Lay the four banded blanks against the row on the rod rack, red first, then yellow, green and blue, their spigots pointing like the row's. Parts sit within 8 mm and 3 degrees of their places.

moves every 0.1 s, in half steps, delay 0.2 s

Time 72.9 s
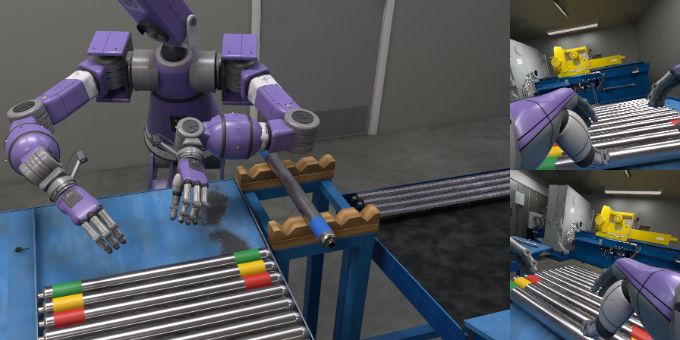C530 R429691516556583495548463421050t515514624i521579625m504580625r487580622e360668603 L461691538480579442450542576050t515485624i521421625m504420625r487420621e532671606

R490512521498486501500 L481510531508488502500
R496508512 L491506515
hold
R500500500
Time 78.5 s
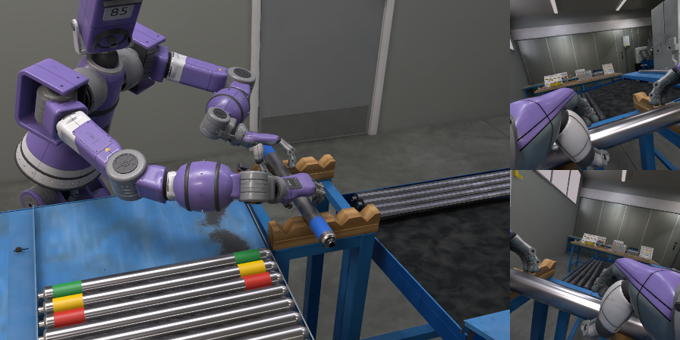C530 R534707581519584551588462530050t515514624i521579625m504580625r487580622e432676554 L522707617547582466412538471050t515486624i521421625m504421625r487420621e489679700

R503508501t500504500i500495500m500495500r500495500 L503506501t500496500i500505500m500505500r500505500
Rt500504500i500495500m500495500r500495500 Lt500496500i500505500m500505500r500505500
Ri500495500m500495500r500495500 L500502500t500496500i500505500m500505500r500505500
Rt500503500i500499500m500495500r500495500 Lt500496500i500499500m500505500r500505500
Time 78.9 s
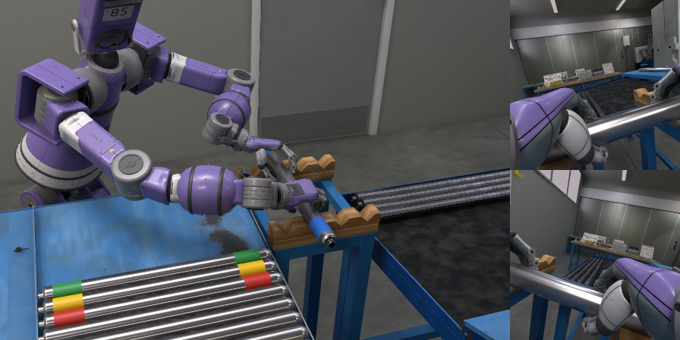C530 R536711581519584551588463530039t515520624i521573626m504573625r487574622e434678557 L524710617547582466412538471039t515480624i521427625m504427625r487427621e489681701

Rt500503500i500501500m500495500r500495500 Lt500496500i500499500m500505500r500505500
Rt500504500m500495500r500495500 Lt499500500m500505500r500504500
Rt500501500i500497499m500499499r500496500 Lt500494498i500505499m500501499
R500502500t501511497i500490498m500496498 Lt501481495i500512498m500504498
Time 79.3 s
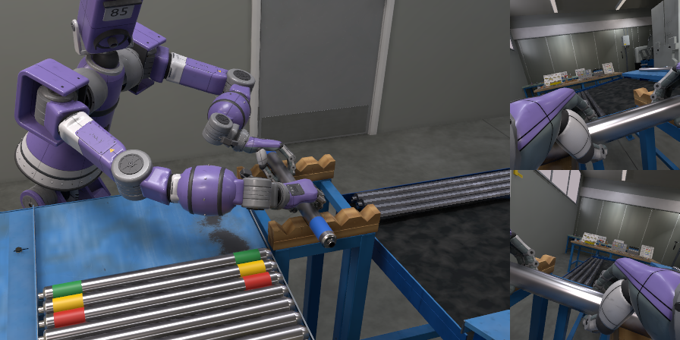C530 R536711581519584551588463530033t515523624i521573626m504568626r487567622e434678557 L524711617547582466412538471033t515477625i521427626m504432626r487433621e489681701

Rt502524493i499484496m501492497 Lt503470489i500518495m500508496
R499500498t503532488i499480495m501489496 Lt504467488i499520494m501510496
Ri499480494 Lt504467488i499521494m501510497r500501500
Rt503531488i499479494m500489496r500498500 Li499521494m501510497
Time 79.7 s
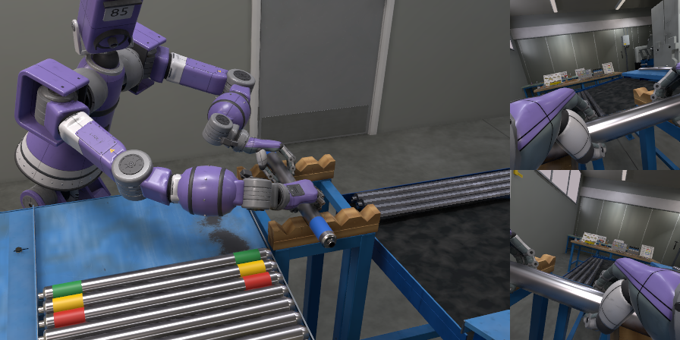C530 R536711581518584551588463530028t515526624i521571625m504567625r487565622e434678557 L524711617546582466412538471028t515474624i521429625m504433625r487435621e489681701

Rt503532488i499477493m500488496 Lt504467487i500522494
Rt503533487m500488496r500498500 Lt504466486m500511496
Ri500476493m501488496r500498500
Rt504534486 Li499522493m500510496
L498494501
Rm500489495 L498492501
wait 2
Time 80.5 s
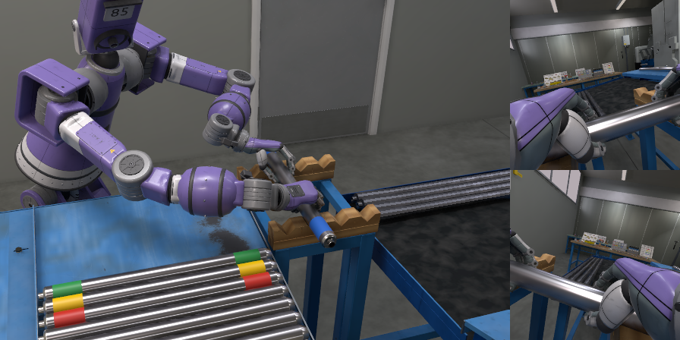C530 R536712581518584551588463530024t515528624i521569626m504564625r487562622e434678557 L524711617546582466412538471027t515474624i521429625m504434625r487435621e489681701

R497488499 L497488499
R497482499 L497480499
R499466498 L497464502
R497446499 L497446502
R496420498 L496422500e509464499
R492404498501502497500t505537485r501496498 L488402503499502498500e511454498
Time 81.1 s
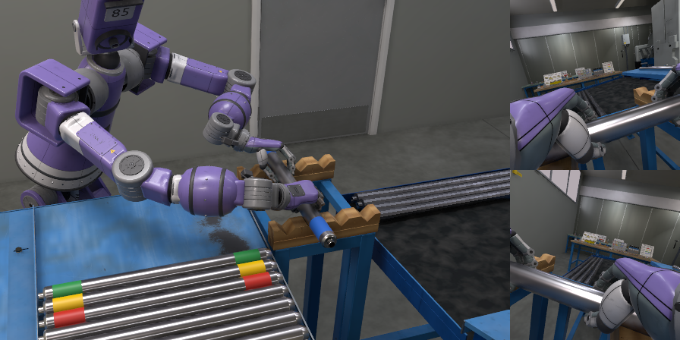C530 R536711581518584551588464530025t515526624i521568626m504564625r487561622e434678557 L524710617546583467412537471028t514475624i521430625m503434625r487435621e489681700

R480396487501506497500 L485410498500508500500e508460502
R468416475499512498500 L485428491500514500500e506468506
R453440459500522500500r500495498 L485454476500522500500e504478507
R442462449500532500500e415478429 L481470467498530501500e502484511
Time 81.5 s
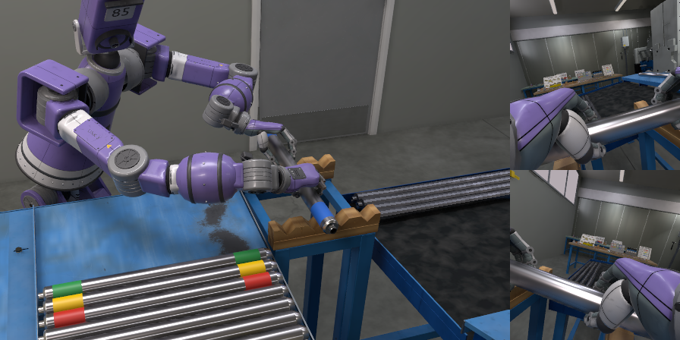C530 R535697580519584551589463528025t514525624i521568626m504564625r488561622e432672553 L524695616546582465412538472028t513476624i521431625m503435625r487435621e490674700

R428476442500538500500e400474428 L480478461498538501500e501490513
R423478442499540498500e396464436 L479480456499540498500e500490512
R420478444499540498500e399460448 L480484453499542498500e502492506
R421478446499540498500e406462460 L479486452500542500500e502492503
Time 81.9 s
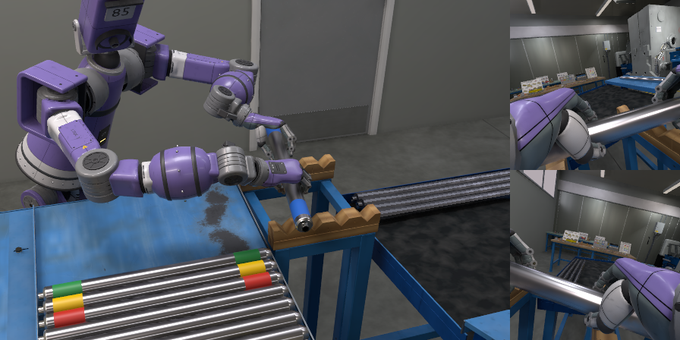C530 R525692571528584546593464509025t514525624i521567626m504563625r487560621e415668539 L521691609537582457408537490028t514476624i521431625m503435625r487435621e491671701

R422480448500538500500e411472471 L480484449498542501500e502490499
R424478451500538500500e419486480 L480482446498540501500e502488492
R426478454499540498500e425496486 L480482446497540499500e501490487
R425482455499540498500e427500489 L480486442498542501500e503488482
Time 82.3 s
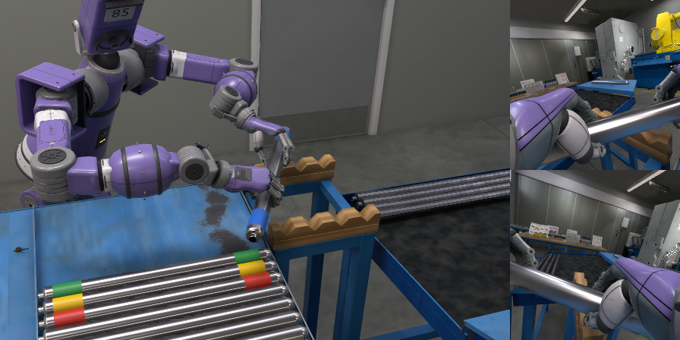C530 R511692560540584536592464483025t514525624i521567626m504563625r487560621e395662530 L518691597523583449408536517028t513476624i521431625m503434625r487435621e491671701

R427480459500540500500e433498495 L480484442498542501500e504484476
R425480460500540500500e439494496 L478484438498542501500e503478467
R427480463500540500500e445492499 L478484438500542500500e502476458
R430480464498540501500e452492502 L477484437498542501500e502470454
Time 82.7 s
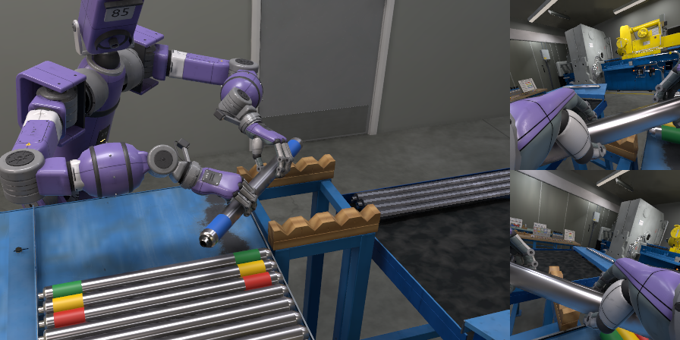C530 R497692550549584523583464457025t514525624i521567626m504563625r487560621e380662528 L514691584507583444417536542028t513476624i521431625m503434625r487435621e491669697

R431482466498540501500e457492503 L476484432498542501500e499464446
R435482468500538500500e463490502 L476482432498540501500e497460438
R441482474500534500500e472492504 L476480439497536499500e495462439
R448480478497530499500e479494501 L479480447496530500500e490472440
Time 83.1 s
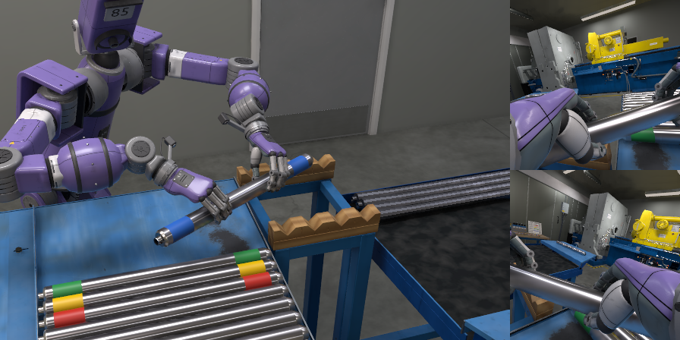C530 R483691542553585508567464435025t514525624i521567626m504563625r487560621e369662528 L510692569490583445433535565028t514476624i521431625m503435625r487435621e491665687

R463480486497522499500e489494502 L485478465497522499500e490486454
R474482493498514501500e496494500 L490478480498514501500e492496469
Re500496500 L494482494e498498485
R491482501500502500500 L497482502497502502500e501496497
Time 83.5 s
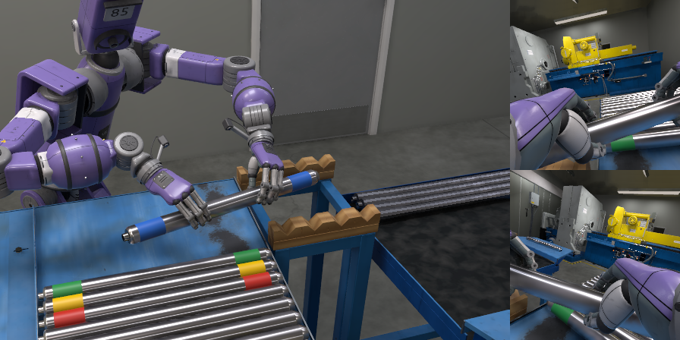C530 R474691536554584497552464422025t514525624i521567626m504563625r487559621e364661529 L505691557479583448448536578028t514476624i521431625m503434625r487435621e490660675

Le502494499
hold
R493482504
B499500499
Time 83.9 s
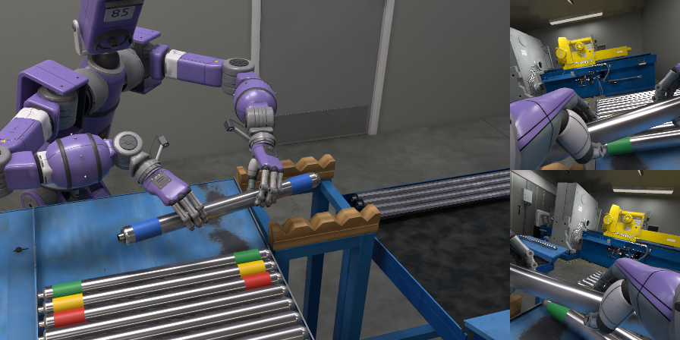C530 R473691535553585496550465421025t514525624i521567626m504563625r487560621e364661529 L505691555477582448450535579028t514476624i521431625m503435625r487435621e489661674

B495501489
B488502472
B480503454
B474503443
